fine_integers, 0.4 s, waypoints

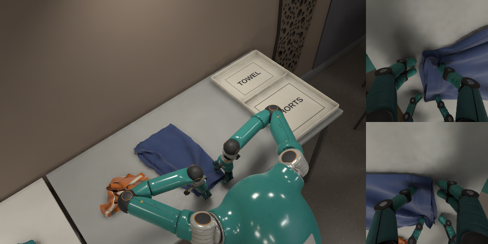R 341 -60 822, 9 18 -98, -100 0 -9, 41, tips 0 -30 145, 12 28 146, -12 28 147. L 331 63 821, 9 -18 -98, 100 0 9, 42, tips 0 30 145, 12 -28 146, -12 -29 147. Base. Camera -366 528 2367, 55 -32 -77, -57 -82 -7
34125,-5957,82169,-20975,20701,944,4064,0,-2965,14509,1151,2792,14641,-1152,2825,14650,33135,6349,82144,20895,20807,-1009,4219,0,3049,14542,1151,-2847,14632,-1152,-2913,14655,0,0,0

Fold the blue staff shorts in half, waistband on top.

34178,-5855,81943,-20973,20698,942,3274,0,-2255,14359,1151,2320,14545,-1152,2268,14500,33231,6371,81945,20890,20800,-1001,3276,0,2219,14369,1152,-2306,14527,-1152,-2344,14555,2,2,-2
